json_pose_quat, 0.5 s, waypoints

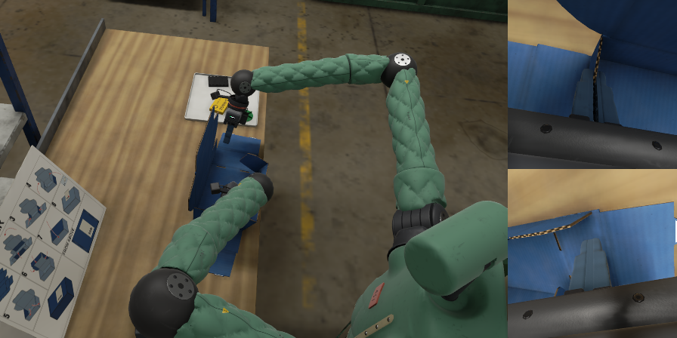R 712 -486 910, 9 41 -91, 12 -91 -40, 0. L 654 -174 920, 62 8 -78, 14 -99 0, 2. Base. Camera 396 520 2019, 13 -63 -76, -95 -31 10
{"right": {"position": [0.712, -0.486, 0.910], "rotation": [0.207, -0.976, -0.050, -0.054], "gripper": 0.000}, "left": {"position": [0.654, -0.174, 0.920], "rotation": [0.022, -0.941, -0.066, -0.330], "gripper": 0.002}, "base": [0.000, 0.000, 0.000]}

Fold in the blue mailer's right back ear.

{"right": {"position": [0.765, -0.467, 0.899], "rotation": [0.311, -0.949, -0.051, -0.011]}, "left": {"position": [0.656, -0.173, 0.910], "rotation": [0.022, -0.944, -0.064, -0.322], "gripper": 0.000}}
